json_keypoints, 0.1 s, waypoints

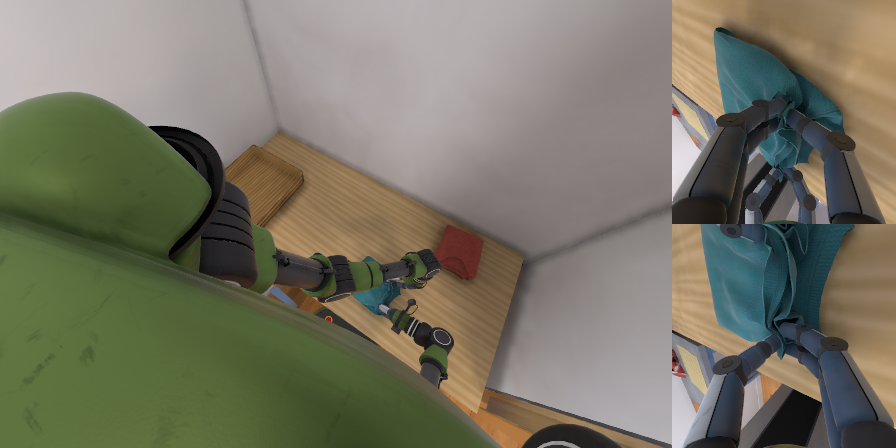R 275 -57 45, 14 54 -83, 7 -84 -54, 0, tips 0 -8 145, 12 4 147, -12 4 146. L 389 -37 44, -22 52 -83, 6 -84 -54, 0, tips 0 9 145, 12 -6 147, -12 -6 147. Base. Camera 85 33 991, 38 25 -89, 55 -84 0
{"right": {"points": [258.5, -122.3, 144.6, 274.6, -48.6, 50.8, 275.9, -65.4, 40.0], "thumb": [0.0, -8.3, 145.4], "index": [11.5, 3.8, 147.0], "middle": [-11.5, 4.3, 146.3]}, "left": {"points": [415.8, -98.8, 143.8, 389.9, -45.4, 39.0, 388.7, -28.6, 49.8], "thumb": [0.0, 8.5, 145.3], "index": [11.5, -6.4, 147.0], "middle": [-11.5, -6.5, 147.3]}, "base": [0.0, 0.0, 0.000]}

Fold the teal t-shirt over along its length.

{"right": {"points": [259.0, -126.1, 138.3, 267.6, -52.0, 43.7, 269.0, -68.8, 32.9], "thumb": [0.0, 15.5, 131.9], "index": [11.5, -16.1, 136.8], "middle": [-11.5, -13.5, 137.6]}, "left": {"points": [413.0, -103.9, 137.6, 394.5, -49.3, 31.9, 393.2, -32.6, 42.7], "thumb": [0.0, -16.1, 131.6], "index": [11.5, 13.4, 136.5], "middle": [-11.5, 13.9, 136.7]}, "base": [0.0, -0.2, 0.000]}
